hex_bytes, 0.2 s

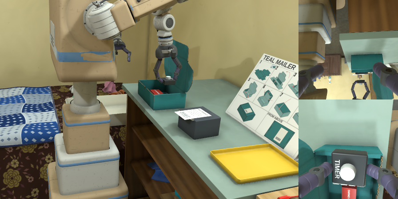R 102 372 1309, 15 99 3, -95 15 -29, 45, tips 0 -30 146, 0 31 147. L -137 414 1789, 27 57 -78, 95 0 33, 70, tips 0 44 146, 0 -43 147. Base. Camera 1336, 2 34 94, 100 -5 0

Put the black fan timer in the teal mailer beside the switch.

5FE7858F87FC7F37A9C158008008008008008008038037FD800800800724800800800800800800800800800
